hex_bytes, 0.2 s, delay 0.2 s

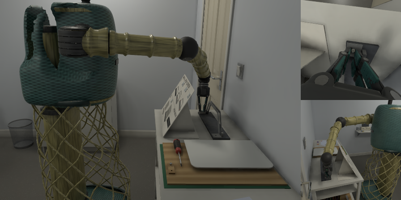R 353 528 1492, -6 95 -32, 99 0 -16, 15. Base. Camera 568, 0 30 95, 100 -1 0

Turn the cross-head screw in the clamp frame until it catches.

8077F97F17F87AA807DE6800800800
